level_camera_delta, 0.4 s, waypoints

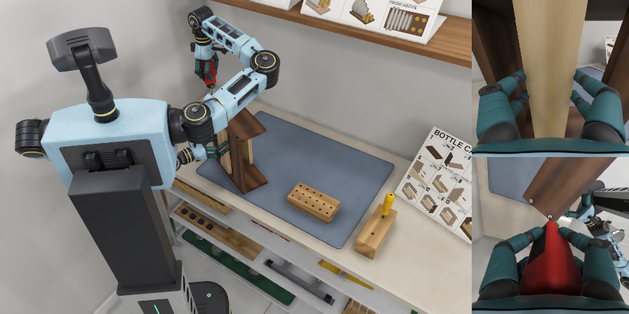R -170 844 1289, -2 100 0, -33 -1 -94, 20, tips 20 -17 129, 19 19 130, -19 17 129, -19 -15 129. L -146 1102 1200, 87 0 50, 50 0 -87, 62, tips 19 38 130, 19 -40 131, -19 -40 131, -19 38 131. Base. Camera 1291, -6 71 71, 100 8 0

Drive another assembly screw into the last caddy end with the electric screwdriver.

R501494500500496500485t499531482i500454466m500456466r500543466 L501500500500498500486t500462489i499557471m499557472r499445474 B500500500
